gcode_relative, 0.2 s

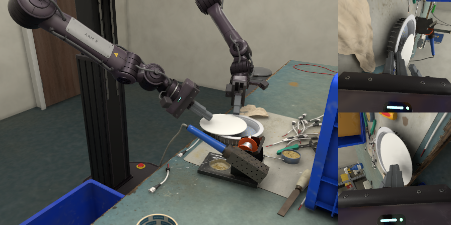R 463 -122 64, 71 41 -58, -50 -29 -82, 0. L 505 5 37, 30 -84 -46, 16 -43 89, 4. Camera 853 -907 471, -51 75 -41, 83 56 -1

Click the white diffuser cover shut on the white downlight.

T1 G91 G1 X-0.3 Y0.0 Z-1.3
T2 G91 G1 X-0.3 Y-0.1 Z0.2 A0.0 B0.0 C0.0 S0.0
